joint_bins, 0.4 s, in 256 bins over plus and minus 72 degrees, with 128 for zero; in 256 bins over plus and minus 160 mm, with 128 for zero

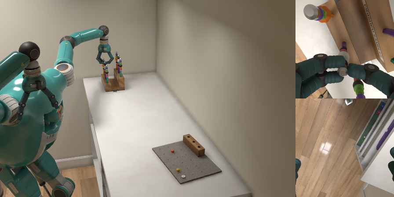R joints 170 100 -90 121 140 -116 4, 278 -284 1166, -1 0 -100, 47 88 0, 126, tips 0 -75 146, 12 74 147, -12 74 147. L joints 111 144 -101 60 -74 93 -55, 69 791 967, 0 0 -100, 99 10 0, 2, tips 0 11 129, 12 -7 130, -12 -8 131. Torso joints 392. Base. Camera 1033 -1269 1772, -27 86 -43, 95 30 0

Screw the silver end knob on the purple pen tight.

128 128 128 128 128 128 128 255 128 128 128 128 128 128 128 128 128 131 130 130 131 124 130 40 0 128 128 128 128 128 128 128 128 128 127 128 128 128
